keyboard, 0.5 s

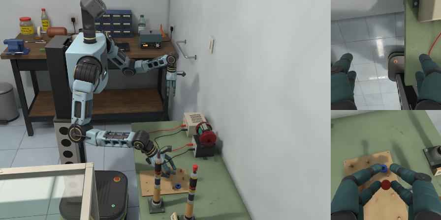R 73 958 1023, 64 77 -5, -8 0 -100, 13, tips 19 -14 131, 19 14 131, -19 16 132, -19 -16 132. L 78 880 1713, 0 100 0, 4 0 -100, 112, tips 19 66 131, 19 -66 131, -19 -66 131, -19 66 131. Base. Camera 1810, 3 52 85, 100 -5 0

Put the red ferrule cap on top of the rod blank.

R> a40 r100 s20 q2 middle 0 -2 -1 ring 0 2 -1
